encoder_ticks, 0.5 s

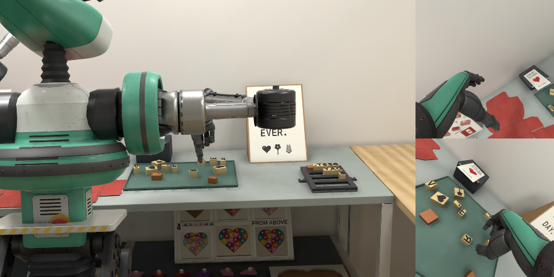R joints 74 88 -68 126 62 -56 40, 484 -311 70, 1 -3 -100, 99 11 1, 24, tips 15 20 124, 15 74 126, 6 43 74, -10 40 66, -21 39 59. L joints 115 15 -55 73 58 -108 46, 587 51 401, 0 0 -100, -100 0 0, 96, tips 15 12 123, 21 -106 124, 4 -106 125, -13 -107 122, -28 -104 102. Torso joints 185. Base. Camera -1196 -367 551, 97 2 -25, 1 -100 -4
2891,3050,1272,3487,2751,1409,2499,24,15,20,124,15,74,126,6,43,74,-10,40,66,-21,39,59,3357,2220,1425,2878,2713,819,2566,96,15,12,123,21,-106,124,4,-106,125,-13,-107,122,-28,-104,102,185,0,0,2048

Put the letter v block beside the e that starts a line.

2960,2764,1224,3452,2634,1236,2659,24,15,20,124,15,74,126,6,43,74,-10,40,66,-21,39,59,3358,2220,1426,2878,2713,818,2566,96,15,12,123,21,-106,124,4,-106,125,-13,-107,122,-28,-104,102,185,0,0,2048
